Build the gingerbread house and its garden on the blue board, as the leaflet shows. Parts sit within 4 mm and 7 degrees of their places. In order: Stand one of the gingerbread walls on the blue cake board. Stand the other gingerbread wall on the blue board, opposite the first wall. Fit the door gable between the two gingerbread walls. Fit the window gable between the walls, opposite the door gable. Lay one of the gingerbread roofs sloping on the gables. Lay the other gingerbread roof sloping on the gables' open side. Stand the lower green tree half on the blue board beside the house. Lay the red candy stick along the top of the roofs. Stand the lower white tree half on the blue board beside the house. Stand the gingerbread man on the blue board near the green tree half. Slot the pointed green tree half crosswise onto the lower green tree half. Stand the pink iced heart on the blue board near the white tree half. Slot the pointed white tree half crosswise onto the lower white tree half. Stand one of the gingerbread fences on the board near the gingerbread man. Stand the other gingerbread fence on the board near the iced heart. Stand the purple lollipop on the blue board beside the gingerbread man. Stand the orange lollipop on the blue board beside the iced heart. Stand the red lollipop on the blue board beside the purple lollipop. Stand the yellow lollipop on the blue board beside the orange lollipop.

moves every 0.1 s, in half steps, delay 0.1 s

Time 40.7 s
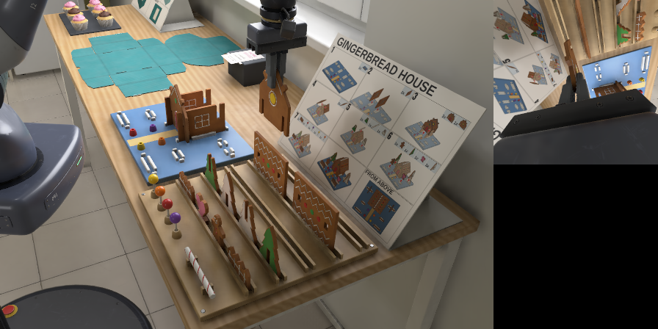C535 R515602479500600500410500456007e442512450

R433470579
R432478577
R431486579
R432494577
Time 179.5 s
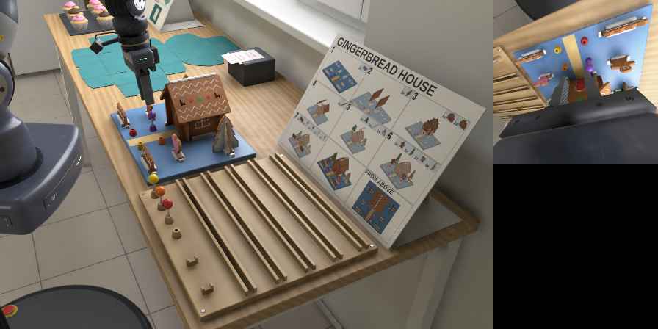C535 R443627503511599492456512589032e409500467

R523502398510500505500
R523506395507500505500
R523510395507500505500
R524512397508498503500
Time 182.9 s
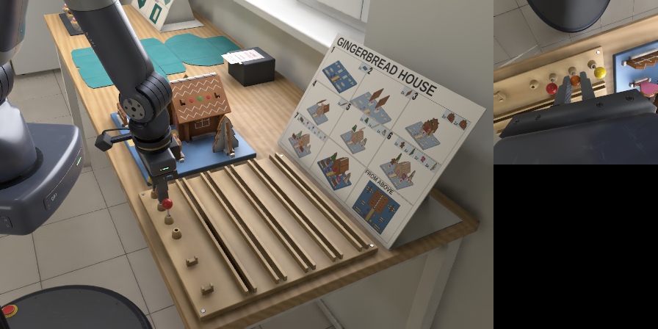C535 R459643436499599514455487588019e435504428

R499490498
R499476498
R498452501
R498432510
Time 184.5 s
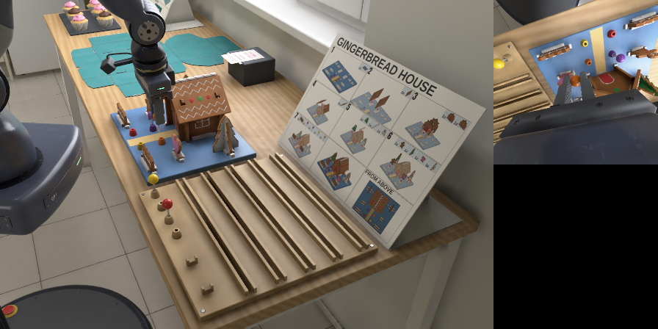C535 R451629486499599515455486588019e416497451

R492534555
R495528531503500500500
R498514513
hold
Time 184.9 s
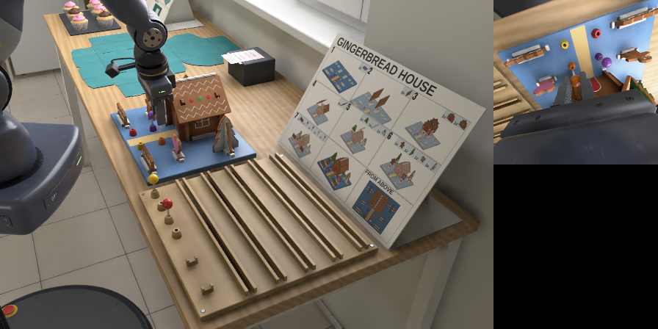C535 R450636497499599516455485588019e421502461

hold
hold
R500508497
R500516497497500500500
R500518497
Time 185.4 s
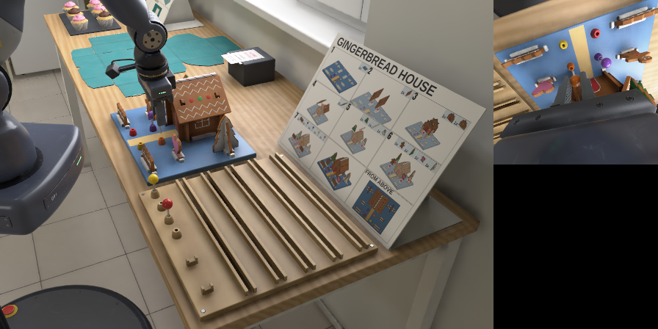C535 R450636497499599517455485588019e421503462

R499514498
R499512498
R499512498
R500512497
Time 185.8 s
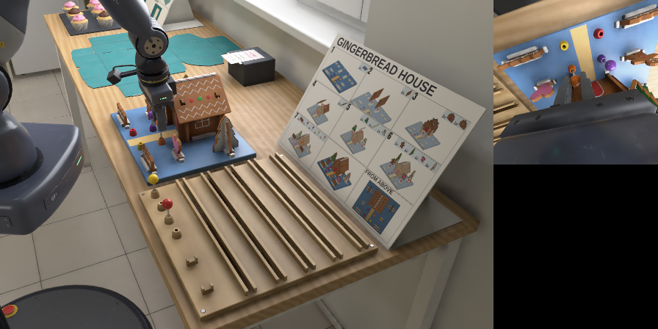C535 R450640497499599515455486588019e424505465

R500512497
R499510498
R499508498
hold
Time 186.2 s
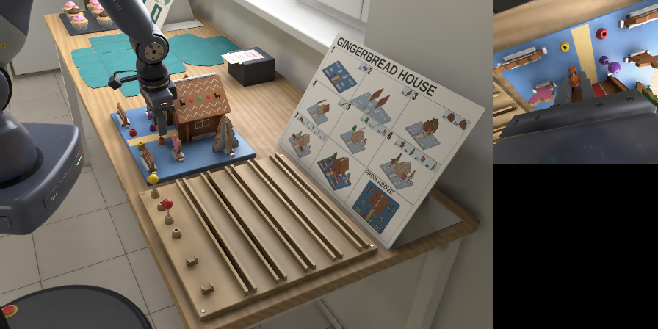C535 R450643497499599515455486588019e426506466

hold
hold
hold
hold
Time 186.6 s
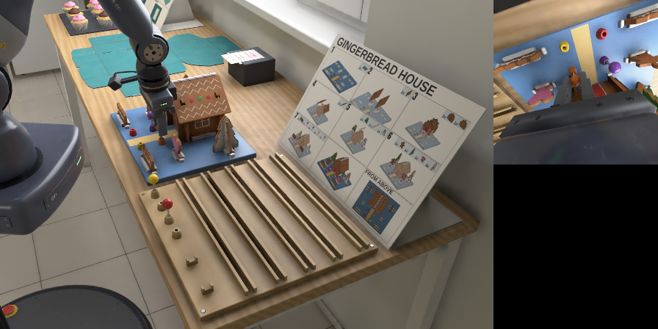C535 R450643497499599516455486588019e426507466

R499498498
hold
hold
hold
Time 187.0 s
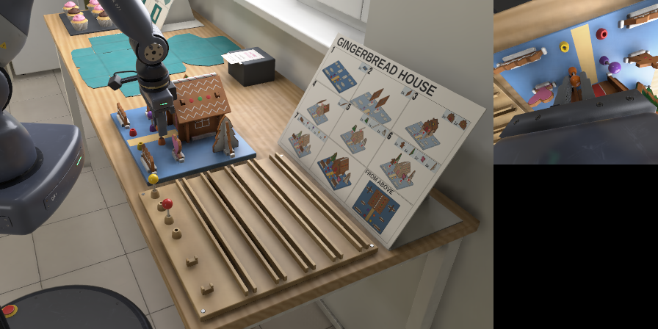C535 R450643497499599515455486588019e426507466

R500500497500500500510
R500500497500500500507
hold
hold
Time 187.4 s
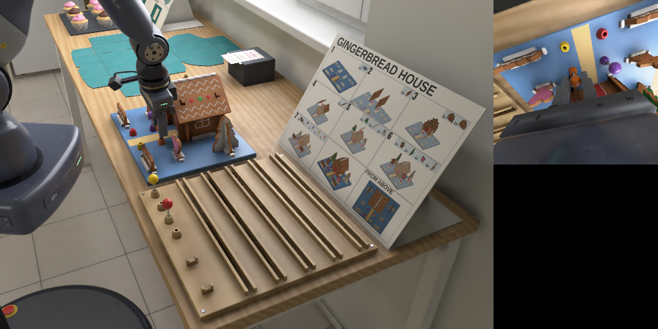C535 R450643497499599515455486588026e426507466

hold
hold
hold
hold
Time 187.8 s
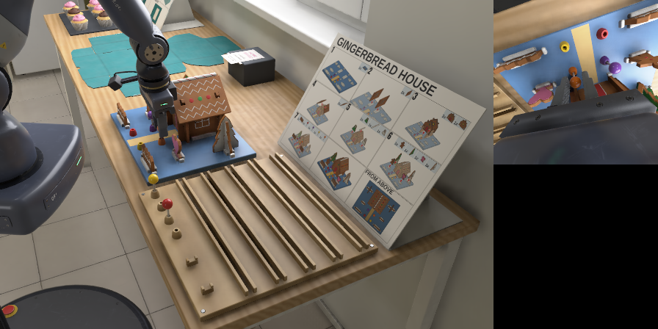C535 R450643497499599515455486588026e426507466

hold
R499492498
R499486496
R499472493
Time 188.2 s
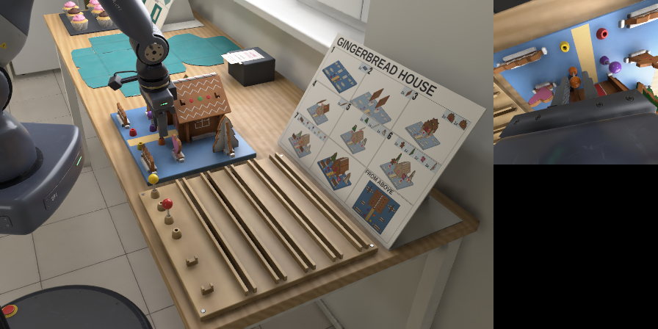C535 R450643497499599515455486588026e425506466

R501458489
R503452479
R504454465497500500506
R510464441494500500500
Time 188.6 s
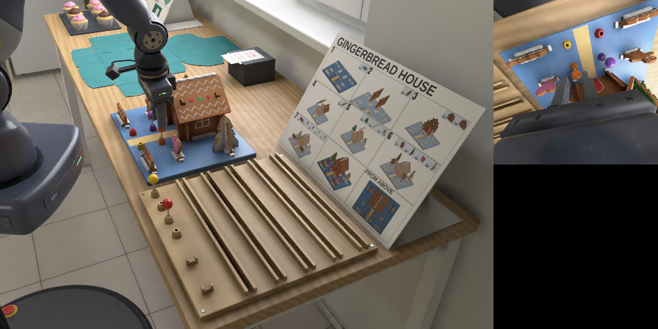C535 R450635495499599515455486588026e421502460

R514474422494500500500
R518484405494500500500
R519492396492500499500
R520500392492500499500
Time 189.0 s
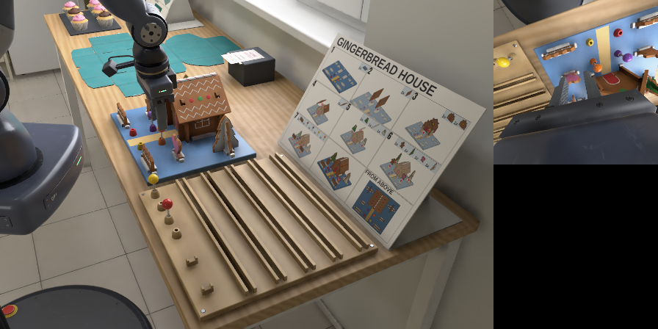C535 R453629479499599512455489588032e417497450

R522506394492502499500
R519510394492502499500
R519514394492500499500
R520516395492500499500
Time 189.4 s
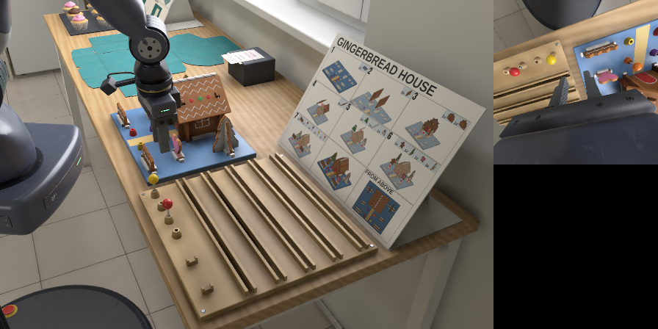C535 R458630456499600506455494589032e419496441

R521516397492500499500
R520514404493500498500
R516514417493500498500
R511512443493500498500
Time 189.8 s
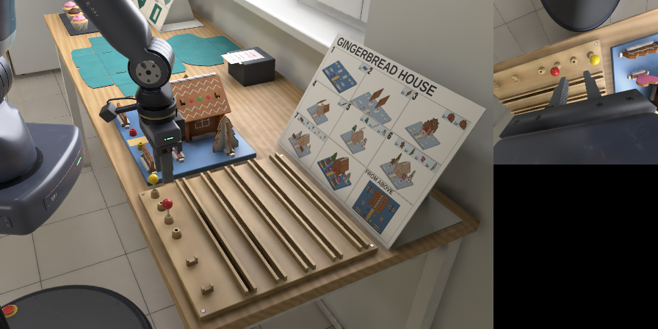C535 R462633434500600502455498589032e424498432

R507510465494500500500
R503506482
hold
hold
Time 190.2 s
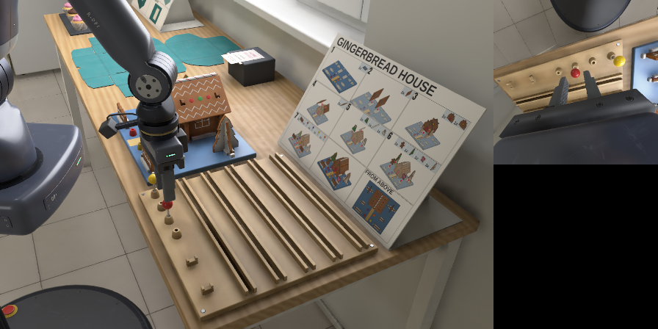C535 R464635425500600498455501590032e427500428

hold
hold
R500512500
R500524500
R500530500
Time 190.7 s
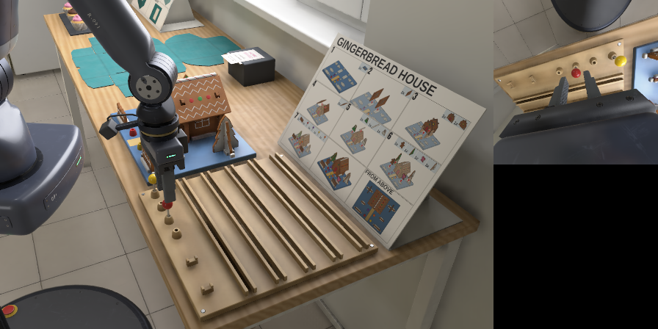C535 R464636425500600498455502590032e428500428

R499530498500500500494
R499524498
R499516498
R500508500
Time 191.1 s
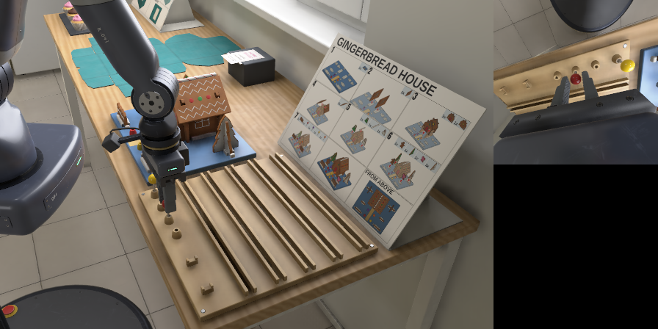C535 R464642425500600498455501590026e435504428

hold
hold
R499500498500500500490
hold
hold
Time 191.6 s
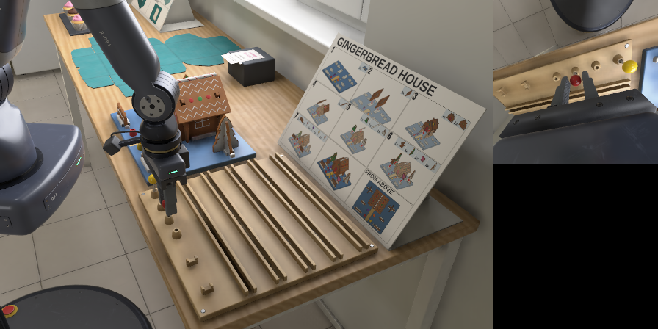C535 R464643425500600498455502590026e436505428

hold
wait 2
R497488500
R497476500
R497454503
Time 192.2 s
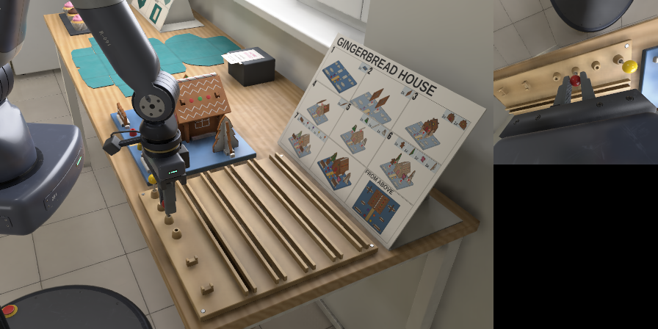C535 R464643425500600498455502590019e435504428

R497434508
R487434527
R477448549
R469462572
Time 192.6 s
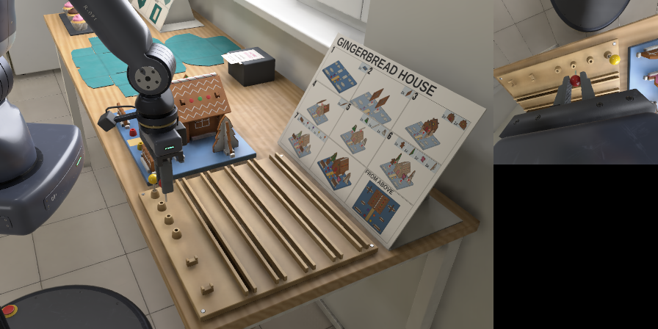C535 R463631428500600498456502590019e423497430

R463472588
R461482595
R460488598503500500500
R458496598
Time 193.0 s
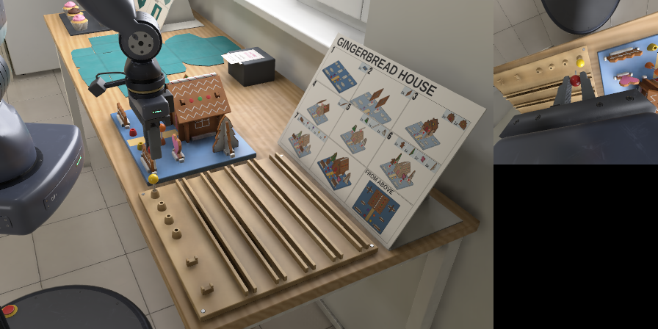C535 R455624446500600497455502589019e412493437

R458502598
R460508598
R459514599
R458518598504500502500
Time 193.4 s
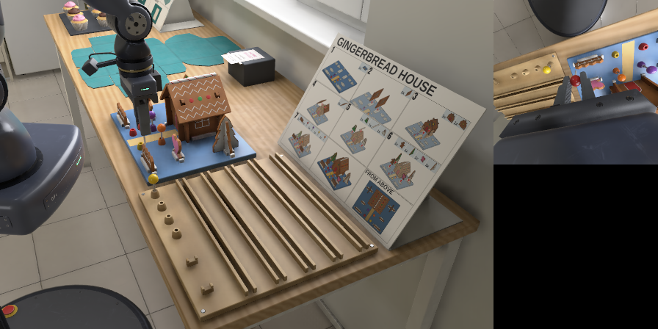C535 R447624467500600498455502589019e408493445

R459522599
R459526599
R460528598
R463528588
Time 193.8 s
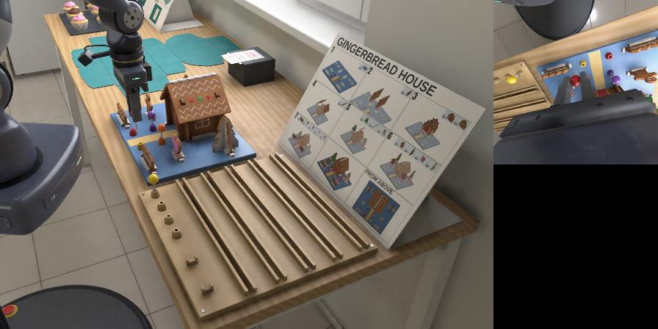C535 R437629489500600498455501590019e409496458

R468528576503500500500
R479524552
R488518532
R493510514
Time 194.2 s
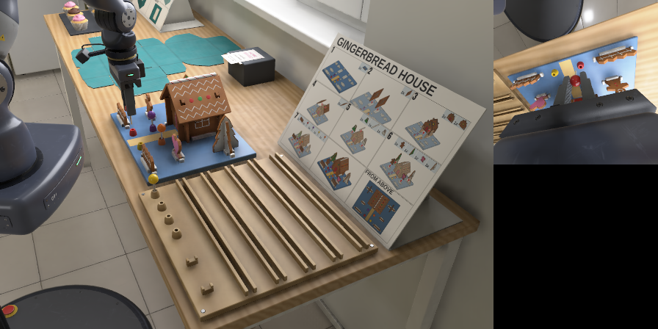C535 R431634505500600499455501590019e409501470

hold
R500500497
hold
R502500499
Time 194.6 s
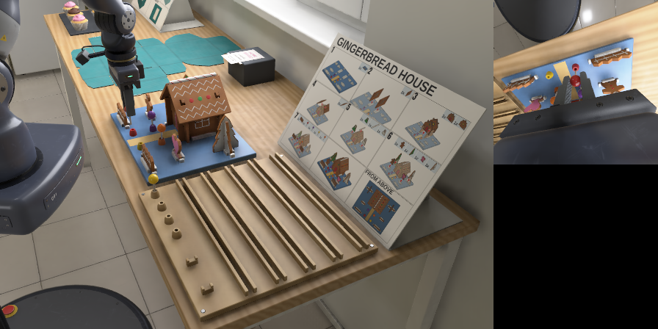C535 R430636507500600500455500590019e409502472

R502508499
R502514499
R502516499
R500514497
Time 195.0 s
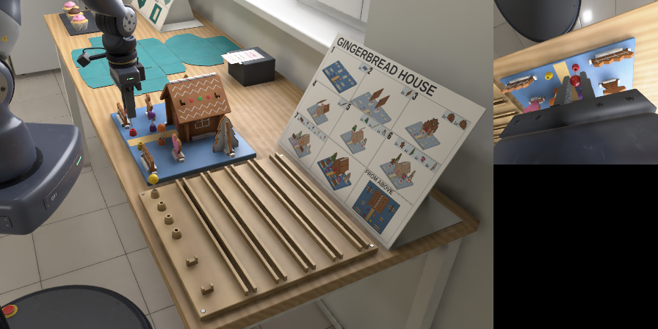C535 R430638507500600499455500590019e410503473

R500512497
R500512497
R500512500
R499512498
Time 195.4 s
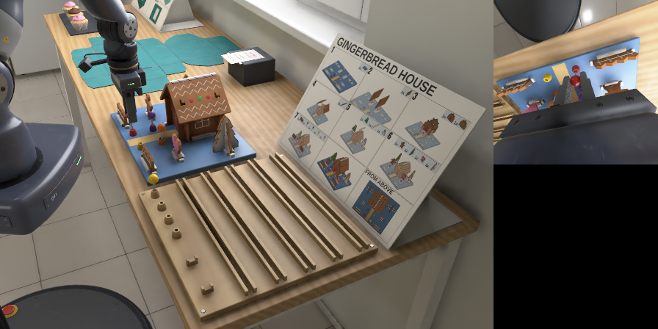C535 R430641507500600499455500590019e412505476

R499510498
R500508497
hold
hold
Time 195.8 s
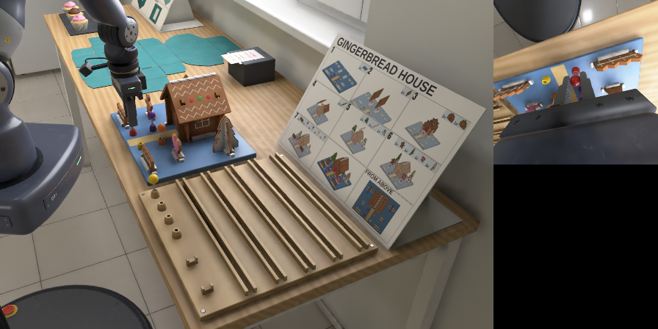C535 R430643507500600499455500590019e413507477

R499500498
R499500498500500500510
R499500498500500500506
R499500498
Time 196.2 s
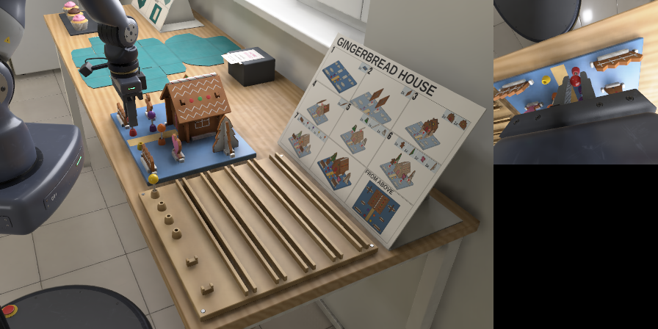C535 R430643507500600499455500590025e413507477

hold
hold
hold
R500486497
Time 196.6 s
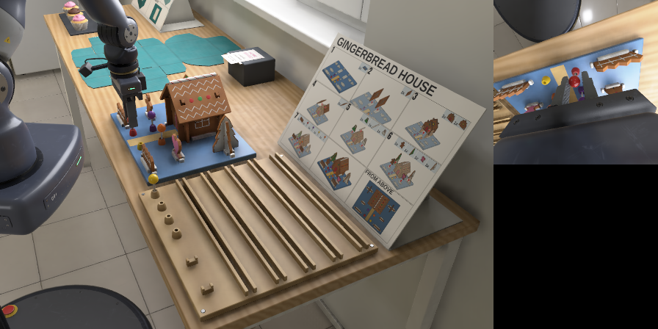C535 R430643507500600499455500590025e413507477

R500472497
R499468498
R500468497
R504472489
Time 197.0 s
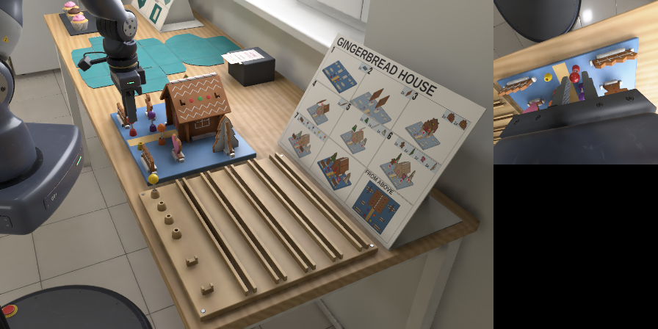C535 R430639507500600500456500590025e411504474

R509476474500500500507
R518482450
R526484430
R532488414
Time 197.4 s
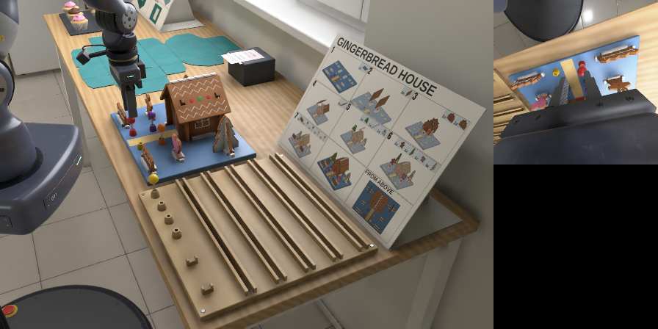C535 R432634501500600500455500590032e410500467

R535492409
R536494408497500500500
R535496406
R535500406
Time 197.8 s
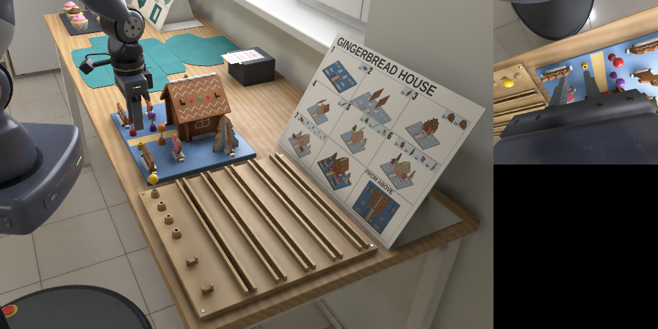C535 R440632482499600499455500590032e412497457

R533502407
R535504406
R535506406
R531508417497500500500
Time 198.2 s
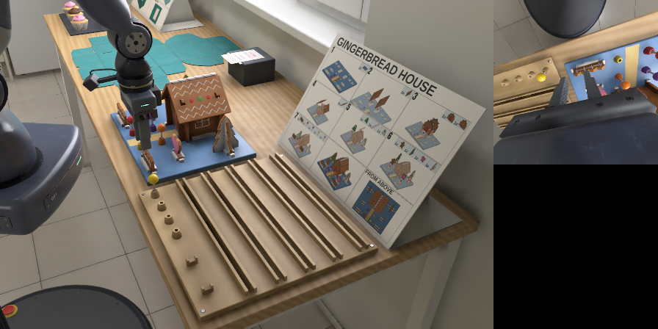C535 R447632462499600499455500590032e416496447

R528510428
R519510449
R512510468
R505506485
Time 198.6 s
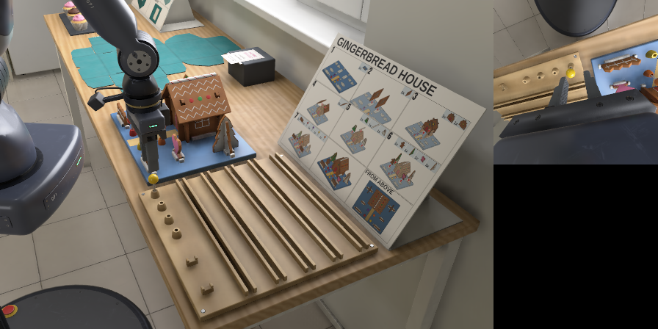C535 R453634447499600499456501590032e421497440

R502502496499500498500
hold
hold
R499510498
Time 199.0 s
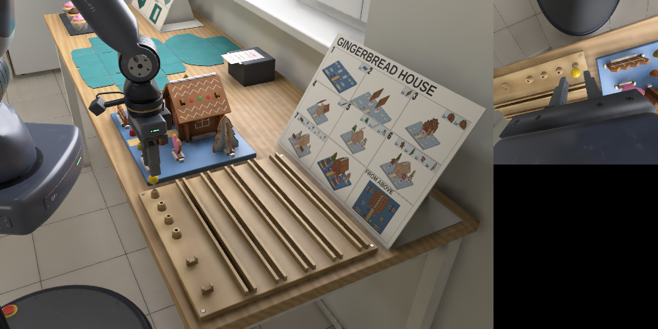C535 R454635446500600498455502590032e423498439

R499522498498500501500
R499530498
R500530497500500500493
R499524498
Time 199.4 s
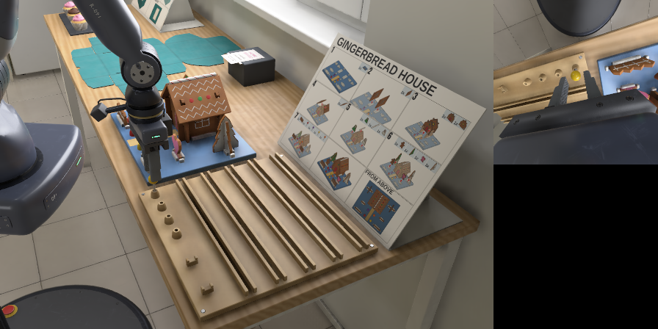C535 R454639446499600497455502590032e427500441

R499516498
R499508498
hold
hold
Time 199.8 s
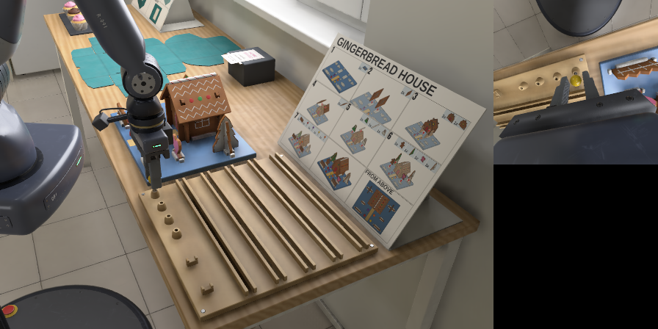C535 R454643445499600498455502590025e432503442

R500500500500500500490
hold
hold
R499500498
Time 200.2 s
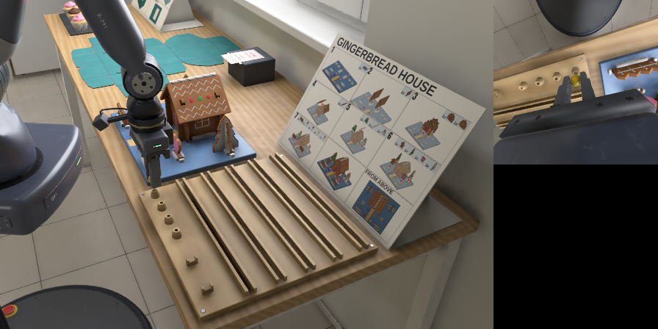C535 R454643445499600497455502589019e432503442

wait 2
R499490498
R499476498
R497452503
R495434507
R490432525
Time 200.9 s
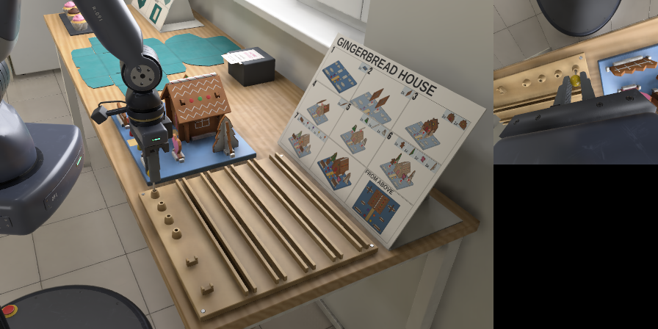C535 R454638446499600498455502590019e426499440

R484440546
R477452565
R472462580503500500500
R470478587
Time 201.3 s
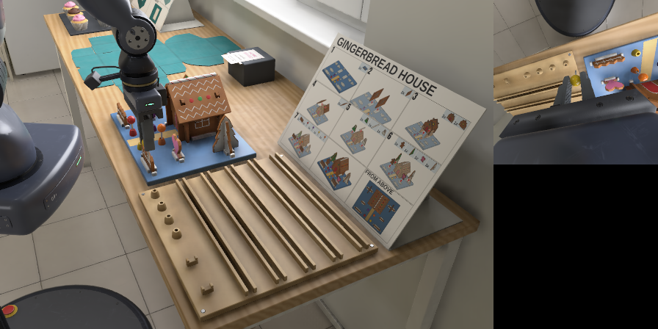C535 R451625455499600497455502589019e410493441

R468492591503500500500
R468510591
R470526587503500500500
R472544580
